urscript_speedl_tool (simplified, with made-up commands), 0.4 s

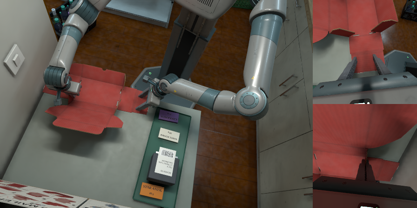R -255 1022 516, 3 98 22, -99 0 17, 2. L 76 1041 510, -41 91 7, 16 0 99, 62. Base. Camera 1909, 14 89 43, 99 -15 0

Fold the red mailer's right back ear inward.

right: speedl(in_tool([-0.015, 0.000, 0.012, 0.00, 0.51, 0.00]), a=5)
right: rq_move(255)
left: speedl(in_tool([0.000, 0.000, 0.000, 0.00, 0.00, 0.00]), a=5)
left: rq_move(131)
set_base([0.000, 0.000, 0.000])
